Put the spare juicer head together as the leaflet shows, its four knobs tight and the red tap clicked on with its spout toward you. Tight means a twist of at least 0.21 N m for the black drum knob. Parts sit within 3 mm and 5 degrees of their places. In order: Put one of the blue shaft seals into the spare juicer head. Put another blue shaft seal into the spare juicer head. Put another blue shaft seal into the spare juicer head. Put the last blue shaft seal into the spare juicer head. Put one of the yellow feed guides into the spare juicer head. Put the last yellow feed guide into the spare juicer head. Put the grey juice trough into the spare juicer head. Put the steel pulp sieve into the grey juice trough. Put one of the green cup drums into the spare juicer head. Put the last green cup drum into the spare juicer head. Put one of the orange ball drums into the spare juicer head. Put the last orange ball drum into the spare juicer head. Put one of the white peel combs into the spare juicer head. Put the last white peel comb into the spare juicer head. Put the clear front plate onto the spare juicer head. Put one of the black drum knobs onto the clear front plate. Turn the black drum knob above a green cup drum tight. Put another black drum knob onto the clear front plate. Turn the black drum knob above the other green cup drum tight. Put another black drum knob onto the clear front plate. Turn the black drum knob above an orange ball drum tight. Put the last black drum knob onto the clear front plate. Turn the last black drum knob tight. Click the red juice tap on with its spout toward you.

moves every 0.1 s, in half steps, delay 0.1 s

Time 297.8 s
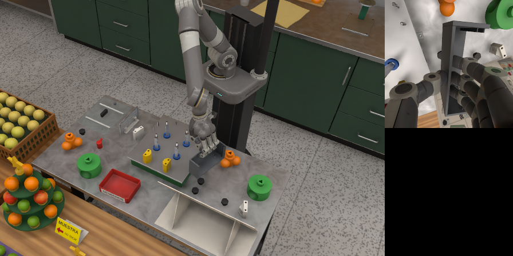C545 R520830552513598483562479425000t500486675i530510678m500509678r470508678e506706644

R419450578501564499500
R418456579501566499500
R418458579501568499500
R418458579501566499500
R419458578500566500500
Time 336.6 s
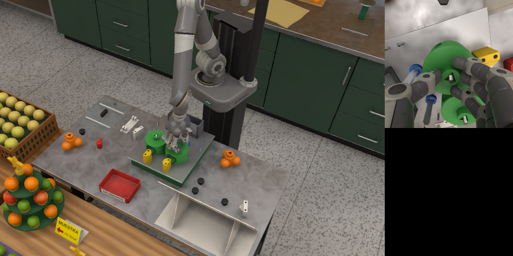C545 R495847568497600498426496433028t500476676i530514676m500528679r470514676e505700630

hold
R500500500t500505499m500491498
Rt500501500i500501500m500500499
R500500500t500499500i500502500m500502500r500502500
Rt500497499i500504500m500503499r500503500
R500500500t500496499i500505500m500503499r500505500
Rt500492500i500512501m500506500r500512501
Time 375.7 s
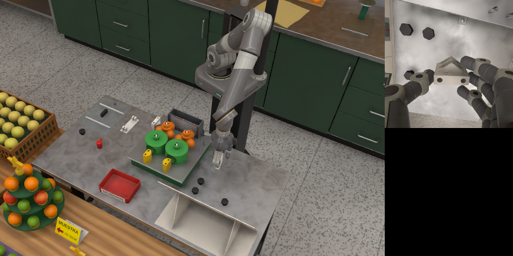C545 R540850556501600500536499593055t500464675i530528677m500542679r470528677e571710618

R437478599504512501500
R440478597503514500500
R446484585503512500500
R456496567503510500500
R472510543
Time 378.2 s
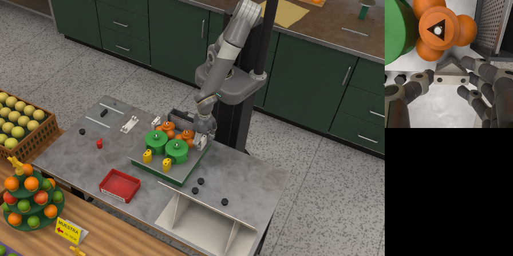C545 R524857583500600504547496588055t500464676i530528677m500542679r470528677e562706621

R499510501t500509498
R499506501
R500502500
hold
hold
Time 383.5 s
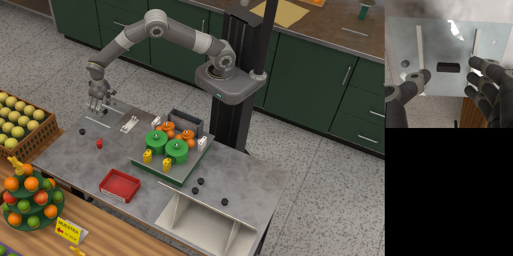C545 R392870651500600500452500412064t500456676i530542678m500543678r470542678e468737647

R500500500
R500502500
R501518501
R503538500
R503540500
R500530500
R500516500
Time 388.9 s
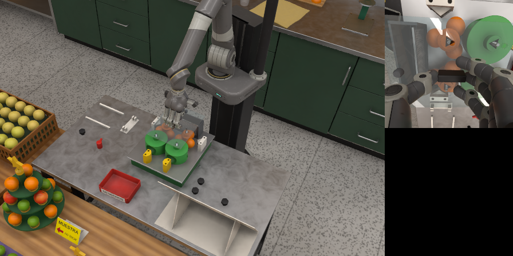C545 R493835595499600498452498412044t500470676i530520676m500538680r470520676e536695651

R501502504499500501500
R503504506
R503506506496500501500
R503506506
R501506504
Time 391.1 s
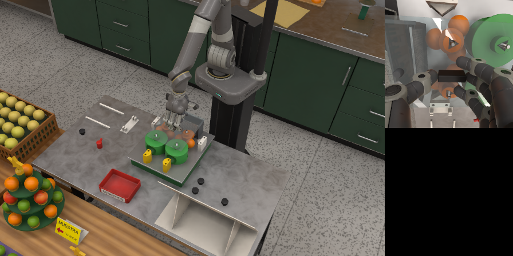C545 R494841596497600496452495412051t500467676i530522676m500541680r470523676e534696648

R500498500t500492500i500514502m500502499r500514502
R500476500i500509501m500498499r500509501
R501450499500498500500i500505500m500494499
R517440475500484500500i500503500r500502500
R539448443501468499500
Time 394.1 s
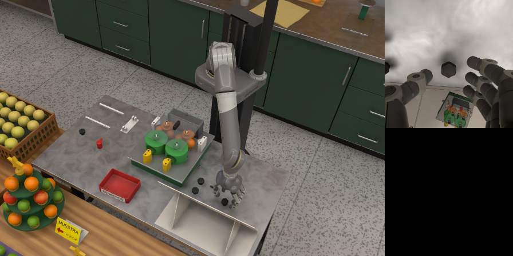C545 R551875513500600500590500456058t500459676i530539678m500540678r470539678e539740584

R499534501t500505500i500496500m500495500
R500522500t500504500i500496500m500495500r500496500
R500510500t500506499m500497500
Rt500502500
Rt500506499i500498500m500497500r500497500
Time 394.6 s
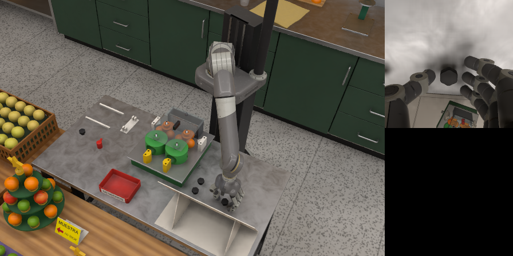C545 R551882513500600500590500456044t500465676i530534678m500533678r470533678e538743583

Rt500499500m500499500r500500501
Rt500503500i500497500m500496500r500497500
R500502500t500510500i500489500m500489500r500489500
Ri500489500
Rt500501500i500499500m500499500r500499500
Rt500504499i500499500m500499499r500498499
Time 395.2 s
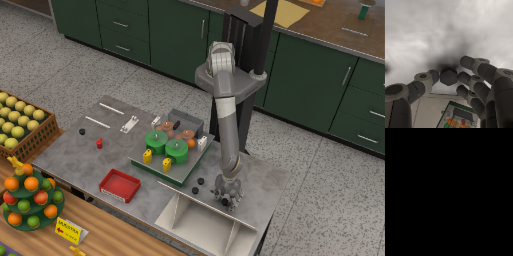C545 R551882513500600500590500456027t500474676i530524678m500524678r470523678e538743583

Rt500506498i500499500m500497499r500498499
Rt500508498i500496499m500495499r500495499
Rm500495499
Rm500494499
Ri500498500r500498500
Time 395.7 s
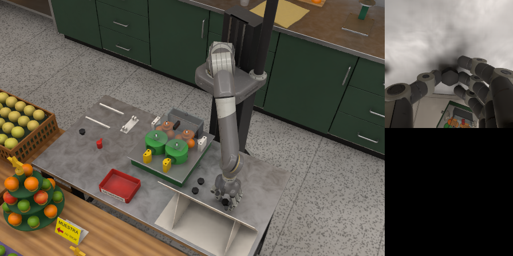C545 R551882513500600500590500456025t500477675i530522677m500525678r470520677e538743583

Rm500493498
hold
Rt500505499m500492498
hold
R499496501
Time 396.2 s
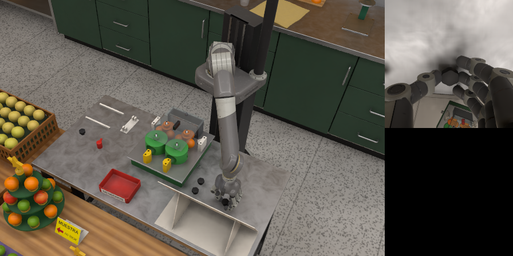C545 R551882513500600500590500456025t500477675i530521677m500525678r470519677e538743583

R497472503
R493442507500498500500
R474420525500490500500
R453412543500482500500
R434422561500476500500
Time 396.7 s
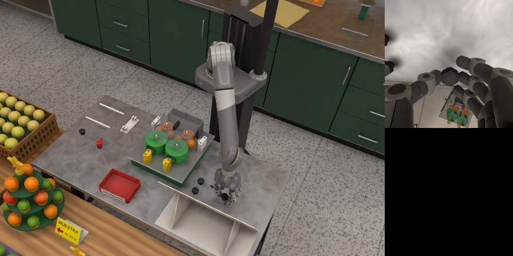C545 R547868517500600499592500461025t500477675i530521677m500525678r470519677e534730592

R421436574503472500500
R418444579503470500500
R417446578501468499500
R417446578503468500500e468448576
R417446578503470500500e477452577
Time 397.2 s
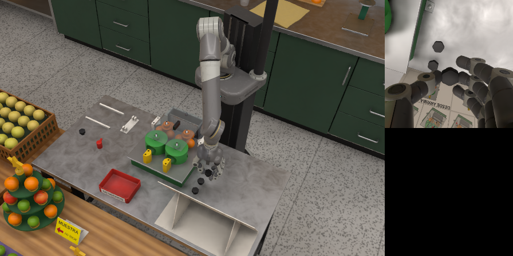C545 R526851537500600499599499488025t500477675i530521677m500525678r470519677e523713613

R418446576503470500500
R417446578503470500500
R418446576503470500500
R422452572501470499500
R434470561500476500500
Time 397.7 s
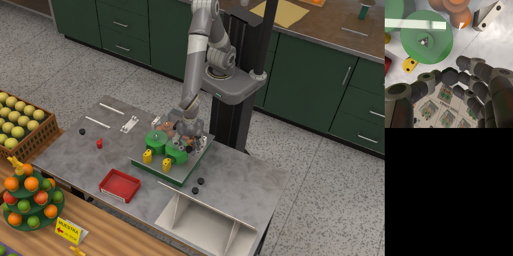C545 R503836559500600499599500517025t500477675i530521677m500525678r470519677e520702635

R448490547501482501500
R471512525503490500500
R491526508
R500520500
Ri500499500m500491498r500499500
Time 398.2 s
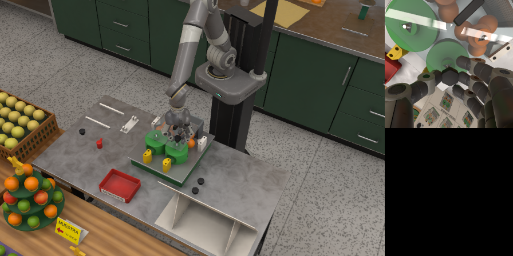C545 R494837567501600500596499528025t500477675i530521677m500525678r470519677e518702638

hold
hold
hold
hold
R497502500500498500500
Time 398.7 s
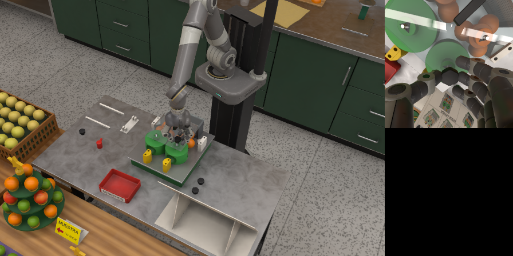C545 R494837567501600500596499528025t500477675i530520677m500525679r470518677e518702638

R496506499
R496508499
R499506499501500501500
R500506500
R500508500
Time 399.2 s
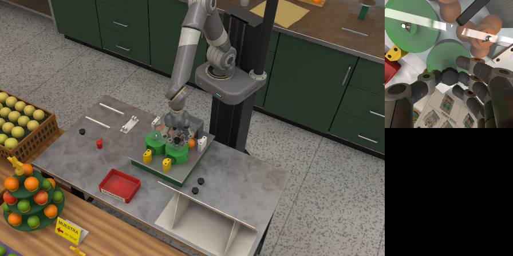C545 R494838567500600501596500529025t500477675i530520677m500525679r470518677e517703636

hold
R500502500
hold
hold
R500502500499544501500
R500502500499590501500
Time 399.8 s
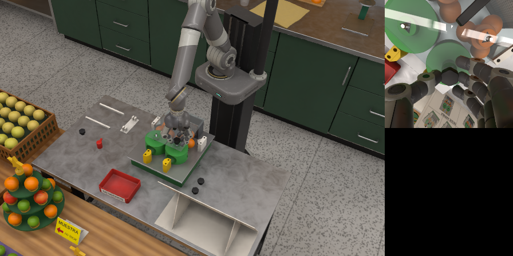C545 R494839567500600501597500524025t500476675i530520677m500524678r470518677e517703636

R501502501500604500500
R500502500500606500500
R500502500500606500500
R500502500500606500500
R501502499500604500500
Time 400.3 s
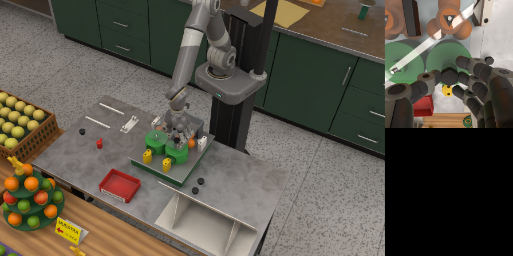C545 R494839567500600500573500432025t500476675i530520677m500524678r470518677e522702634

R501502499501604501500
R500502500501606501500
R499502499499606501500
R499502499499604501500
R499502499500604500500
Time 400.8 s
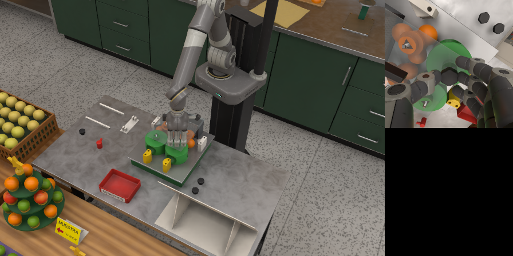C545 R494839567500600500482500402025t500476676i530520677m500524678r470518677e527702631

R499502499500606500500
R499502499500606500500
R497502500500606500500
R497502500500606500500
R497502500500604500500
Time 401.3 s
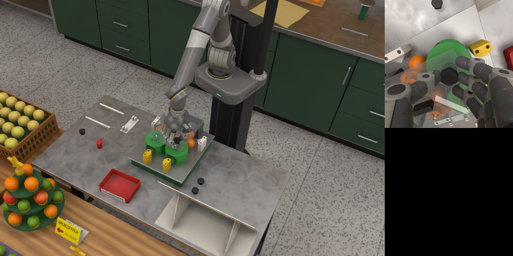C545 R494839567500600500407500463025t500475676i530520677m500524678r470518677e531702629

R499502501500604500500
R499502501500604500500e526504483
R499504501500606500500
R499504501501608501500
R499502501501610501500
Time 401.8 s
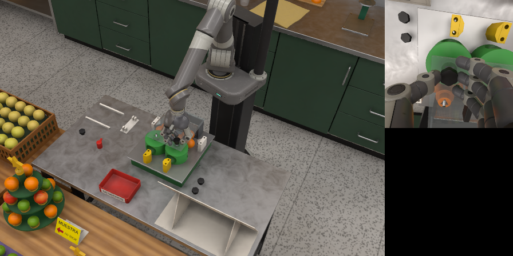C545 R494839567500600500419500559025t500475676i530520677m500523678r470518677e538703625

R499502501500610500500
R499504501500610500500
R499504501500610500500
R499502501500610500500
R499502501500612500500
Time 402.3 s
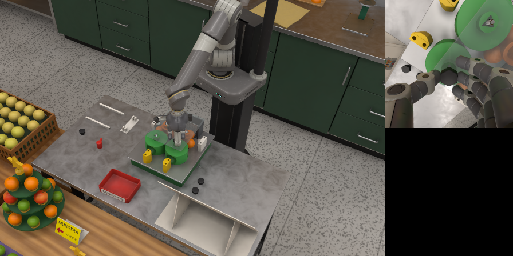C545 R494839567500600500511500599025t500475676i530520677m500523678r470518677e545705621

R500504500501610501500
R500502500501572501500
R500502500500526500500
hold
hold
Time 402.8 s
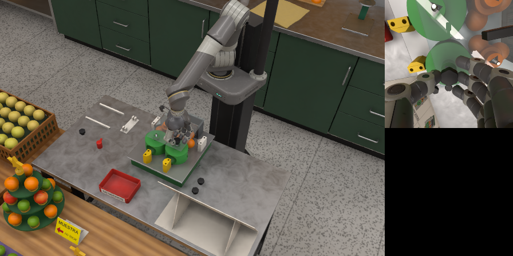C545 R494839567500600500569500573025t500476676i530520677m500524678r470518677e549706618

R501500501t500506499m500494498
R501496501t500502500m500498500
R500492500500492500500t500499500i500501500m500501500r500501500
R500490500500478500500t500498499i500502500m500502500r500502500
R500488500500442500500t500497499i500504500m500503499r500504500
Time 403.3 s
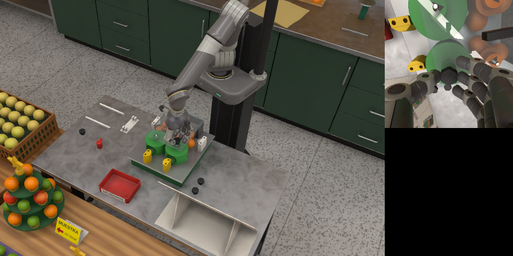C545 R494838567500600501563499578028t500474676i530520677m500525679r470519677e549705620

R499490501500408500500t500496499i500505500m500504499r500505500
R499494501500394500500t500493500i500508501m500506500r500510501
R500498500500392500500t500495500i500507501r500509501
R500500500500394500500i500506500m500503500
R500500500499394499500i500503500m500501500r500504500
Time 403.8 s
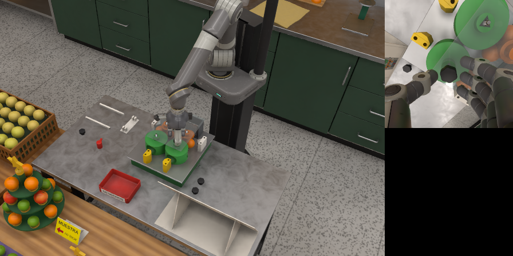C545 R494837567499600501471499596040t500468676i530529678m500531678r470529678e542703625

R500500500499396499500i500502500
R500500500500396500500
R500498500500394500500
R500498500500394500500
R499500501501396499500
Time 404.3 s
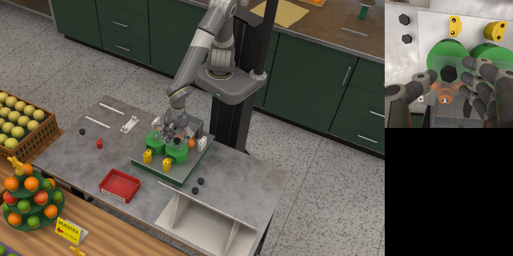C545 R494836567500600500403500524041t500467676i530531678m500531678r470531678e536702629

R500500500501396499500
R500500500500396500500
R500500503500398500500
R500500503500398500500
R500500500500400500500
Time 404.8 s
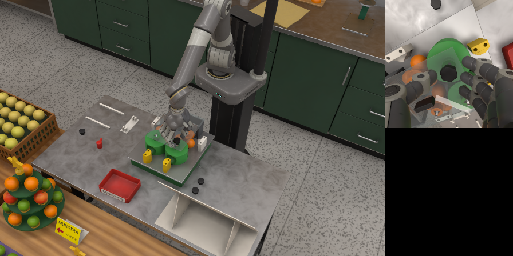C545 R494836567500600500427500431041t500467676i530531678m500531678r470531678e531701631

R500500500500400500500
R500500500501400499500
R499500499501400499500
R499500499500400500500
R500500500500400500500
